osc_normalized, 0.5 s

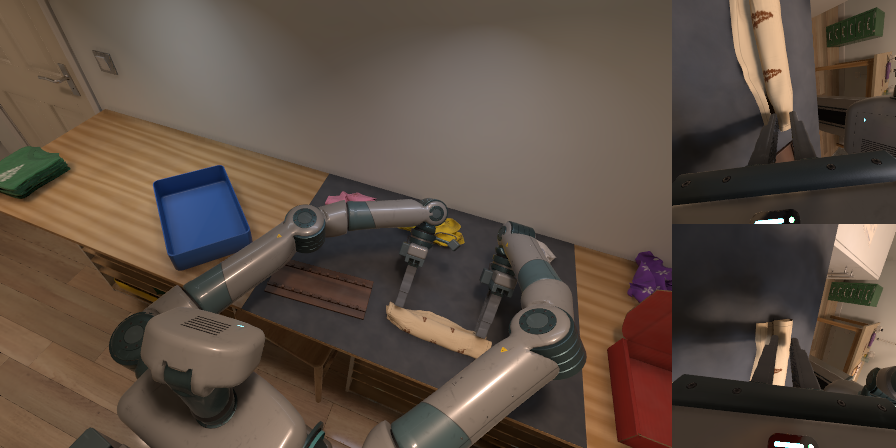R 574 -369 951, -67 -9 -73, -73 -11 68, 20. L 541 -154 950, -67 -9 -73, -73 -11 68, 20. Base. Camera -1 -242 1820, 59 33 -74, 52 -85 3

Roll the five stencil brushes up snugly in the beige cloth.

[0.057, 0.011, 0.104, 0.042, -0.284, -0.006, 0.62, 0.057, 0.007, 0.110, 0.039, -0.282, 0.000, 0.63, 0.000, 0.000, 0.000]
